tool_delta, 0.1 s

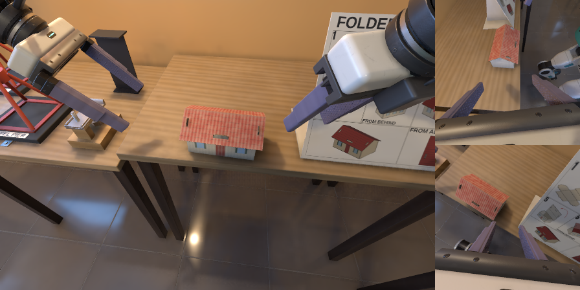R 155 222 254, -12 89 43, 96 0 27, 60. L -185 254 342, 64 77 2, 6 -2 -100, 128. Base. Head 2 49. Camera 383, 0 75 66, 100 0 0

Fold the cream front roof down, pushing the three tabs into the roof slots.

done
